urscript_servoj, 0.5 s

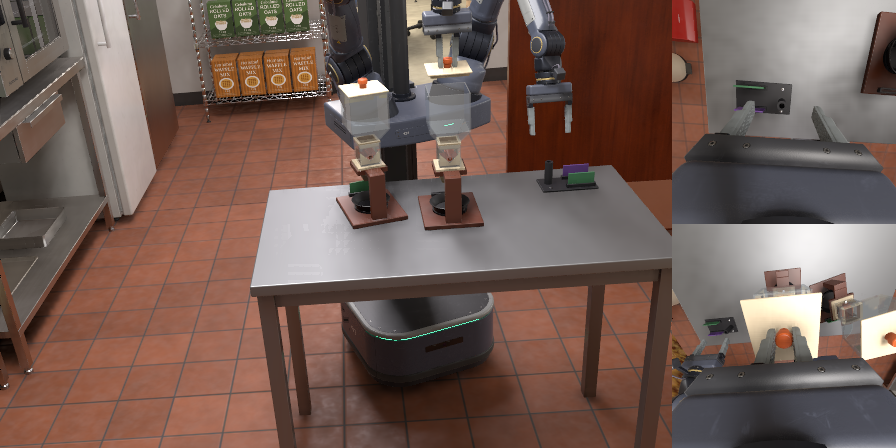R joints -5 36 34 62 -36 98 54, 517 -109 1207, 0 0 -100, -34 -94 0, 23. L joints -24 31 -32 111 6 24 -30, 485 207 965, 27 -10 -96, -34 -94 0, 83. Torso joints 571. Base. Camera 2163 -929 1701, -86 26 -44, 33 94 -8
servoj([-0.0864, 0.6256, 0.5895, 1.0819, -0.6214, 1.7181, 0.9345]) # right
rq_move(203) # right
servoj([-0.4154, 0.5431, -0.5502, 1.9452, 0.1083, 0.4263, -0.5211]) # left
rq_move(63) # left
set_torso([0.571])
set_base([0.000, 0.000, 0.0000])

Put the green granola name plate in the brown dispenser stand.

servoj([-0.0870, 0.6234, 0.5902, 1.0807, -0.6212, 1.7212, 0.9336]) # right
rq_move(223) # right
servoj([-0.1011, 0.7734, -0.4347, 1.6800, 0.2045, 0.4547, -0.7349]) # left
